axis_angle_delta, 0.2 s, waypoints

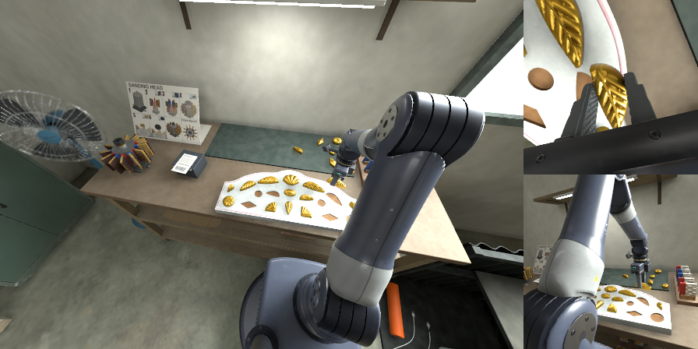R 518 -56 90, 0 0 -100, 96 -29 0, 31. Base. Camera 15 168 707, 60 12 -79, 19 -98 0

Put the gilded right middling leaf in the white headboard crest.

position: -3.7 -0.7 -1.4; rotation: -0.01 0.03 -1.00 15.9; gripper: 2.9
